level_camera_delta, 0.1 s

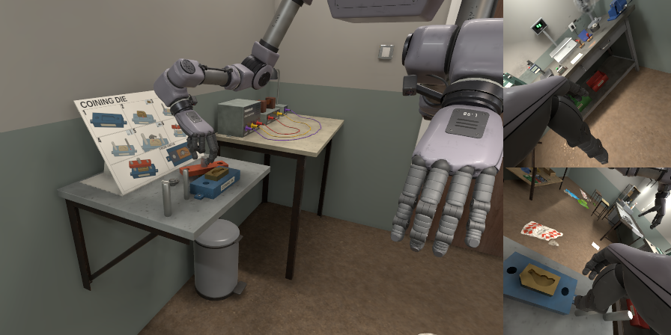R -133 297 831, 0 100 -1, 83 -1 -56, 41, tips 15 18 125, 23 74 125, 5 74 125, -11 40 66, -27 38 59. L 219 184 328, 0 100 0, 63 0 77, 96, tips 15 12 123, 26 -105 124, 5 -106 125, -16 -106 122, -40 -102 103. Base. Camera 417, 1 36 93, 100 -4 0

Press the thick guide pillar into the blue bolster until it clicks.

R470493444499520498495t500503500i500497500m500498500r500500500l500500500 L500500500 B500500500
